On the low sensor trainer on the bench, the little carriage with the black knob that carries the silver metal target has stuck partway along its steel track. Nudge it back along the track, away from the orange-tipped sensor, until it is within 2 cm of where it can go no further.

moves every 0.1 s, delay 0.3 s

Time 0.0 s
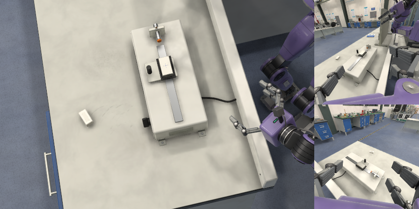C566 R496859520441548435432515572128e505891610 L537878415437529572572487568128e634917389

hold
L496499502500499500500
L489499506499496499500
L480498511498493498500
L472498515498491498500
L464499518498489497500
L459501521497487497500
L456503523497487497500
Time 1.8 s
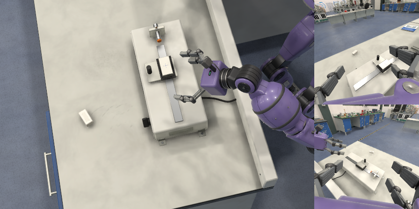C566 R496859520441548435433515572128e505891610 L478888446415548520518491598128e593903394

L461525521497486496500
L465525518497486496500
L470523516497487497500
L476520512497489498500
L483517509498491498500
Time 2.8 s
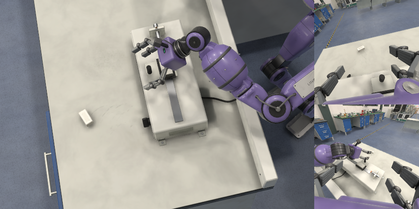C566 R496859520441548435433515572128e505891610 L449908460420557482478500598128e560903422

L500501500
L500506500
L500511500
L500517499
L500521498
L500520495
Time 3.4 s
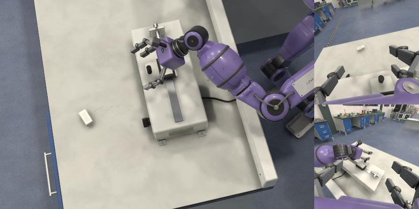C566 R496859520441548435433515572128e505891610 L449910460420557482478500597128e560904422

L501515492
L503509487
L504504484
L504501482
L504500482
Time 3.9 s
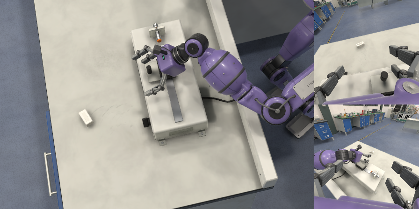C566 R496859520441548435433515572128e505891610 L449920457420557482478500598128e564910420

L504500480
L504500481
L504500481
L504500482
L504500483
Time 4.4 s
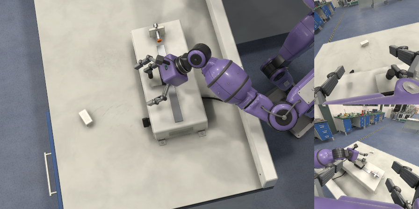C566 R496859520441548435432515572128e505891610 L451920448420557482478500598128e569910414

L503500485
L503500488
L502500490
L502500492
L501500493
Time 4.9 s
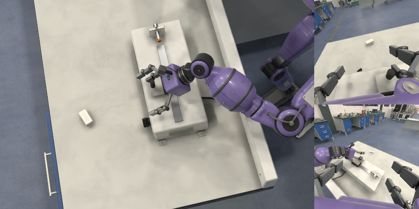C566 R496859520441548435432515572128e505891610 L454920439420557482478500598128e573910410

L501500495
L501500495
L501500494
hold
hold
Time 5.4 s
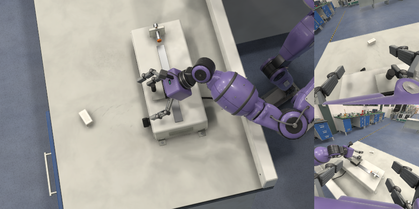C566 R496859520441548435433515572128e505891610 L454920437420557482478499598128e574910409

L500499500
L499496505499500500500
L501488509
L504479511
L510469510
L515464507
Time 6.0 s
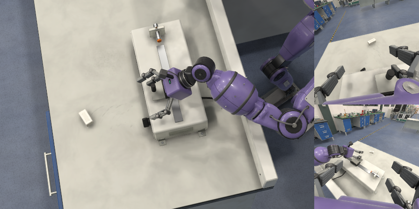C566 R496859519441548435433515572128e505891610 L454919438420557482478500597128e573909410

L519464505
L520467505
L518474505
L515480504
L511487503
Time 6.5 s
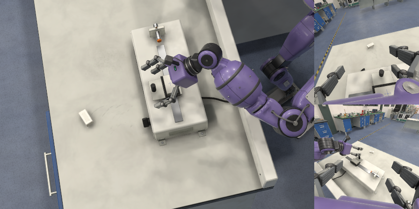C566 R496859520441548435432515572128e505891610 L462901442420557482478500598128e573901407

L507492502
L504496501
hold
hold
hold
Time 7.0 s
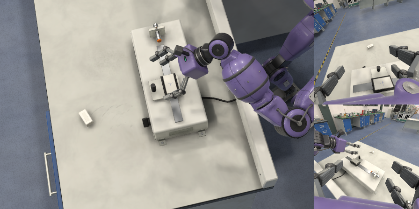C566 R496859520441548435433515572128e505891610 L468893444420557482478500598128e573898406

hold
hold
hold
hold
hold
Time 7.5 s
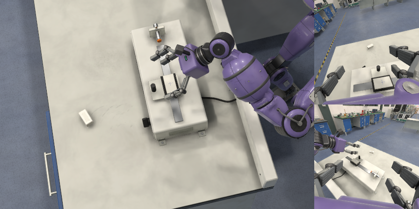C566 R496859520441548435433515572128e505891610 L468892444420557482478500598128e573897406

hold
hold
hold
hold
hold
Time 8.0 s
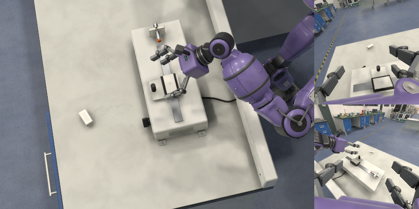C566 R496859520441548435433515572128e505891610 L468892444420557482478500598128e573897406

done
